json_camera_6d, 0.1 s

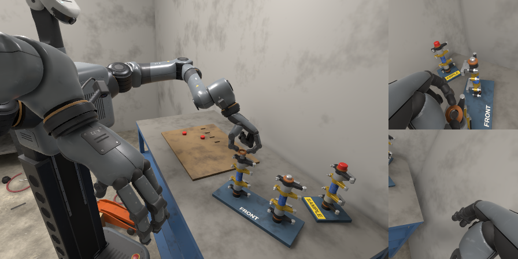R -104 116 335, -3 90 44, 90 22 -38, 96, tips 17 -13 122, 29 106 123, 6 107 125, -18 107 121. L 164 78 723, -14 98 14, -99 -15 1, 13, tips 17 -26 108, 26 -65 109, 6 -45 63, -13 -42 57. Base. Camera 586, 3 -90 -44
{"right": {"position": [-0.104, 0.116, 0.335], "rotation": [0.436, -0.385, 0.814, 0.900, 0.219, -0.378], "gripper": 0.096, "thumb": [0.017, -0.013, 0.122], "index": [0.029, 0.106, 0.123], "middle": [0.006, 0.107, 0.125], "ring": [-0.018, 0.107, 0.121]}, "left": {"position": [0.164, 0.078, 0.723], "rotation": [-0.034, 0.134, -0.990, -0.989, -0.147, 0.014], "gripper": 0.013, "thumb": [0.017, -0.026, 0.108], "index": [0.026, -0.065, 0.109], "middle": [0.006, -0.045, 0.063], "ring": [-0.013, -0.042, 0.057]}, "base": [0.000, 0.000, 0.000]}

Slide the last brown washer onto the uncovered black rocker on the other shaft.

{"right": {"position": [-0.104, 0.116, 0.335], "rotation": [0.436, -0.385, 0.814, 0.899, 0.219, -0.378], "gripper": 0.096, "thumb": [0.017, -0.013, 0.122], "index": [0.029, 0.106, 0.124], "middle": [0.006, 0.107, 0.125], "ring": [-0.018, 0.107, 0.121]}, "left": {"position": [0.166, 0.082, 0.726], "rotation": [-0.034, 0.134, -0.990, -0.989, -0.147, 0.014], "gripper": 0.000, "thumb": [0.018, -0.030, 0.107], "index": [0.026, -0.060, 0.107], "middle": [0.006, -0.045, 0.063], "ring": [-0.013, -0.041, 0.058]}, "base": [0.000, 0.000, 0.000]}
